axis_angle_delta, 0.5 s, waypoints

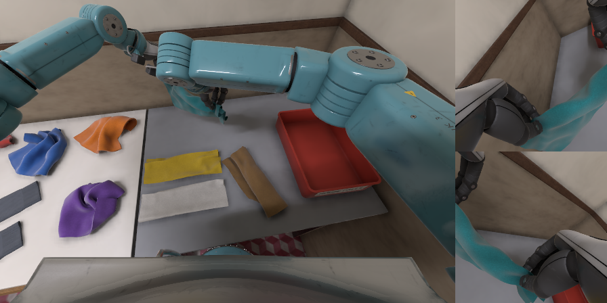R 540 43 193, 5 2 -100, 83 -56 3, 1, tips 15 40 123, 21 56 125, 4 57 124. L 651 182 193, -1 -4 -100, -79 61 -2, 0, tips 16 -42 123, 21 -56 125, 4 -54 124. Base. Head 0 57. Camera 143 1 554, 54 0 -84, 0 -100 0

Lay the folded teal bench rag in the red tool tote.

right position: 0.0 0.0 0.0; rotation: 0.01 0.08 1.00 0.2; gripper: 0.0; thumb: 0.1 0.6 -0.2; index: 0.0 -0.5 -0.2; middle: 0.0 -0.1 0.0
left position: 0.0 0.0 0.0; rotation: 0.97 0.22 -0.07 0.1; thumb: 0.1 -0.6 -0.2; index: -0.1 0.5 -0.1; middle: 0.0 0.0 -0.1
base: -0.6 -0.2 -13.1
